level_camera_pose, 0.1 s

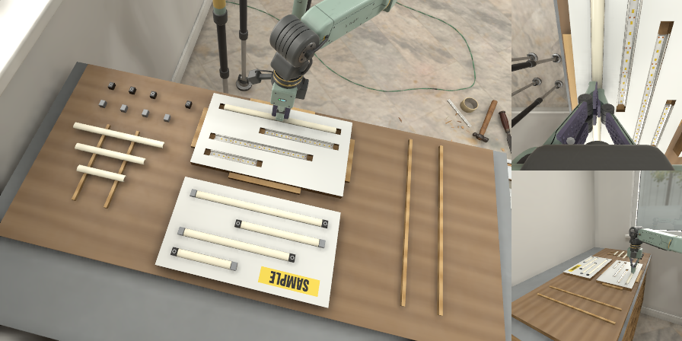R 84 681 431, 0 100 -1, -23 -1 -97, 0. Base. Camera 737, 3 93 37, 100 -3 0
R521670358500600499477499403000 B500500500

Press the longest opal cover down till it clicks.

R521670358500600500477500403000
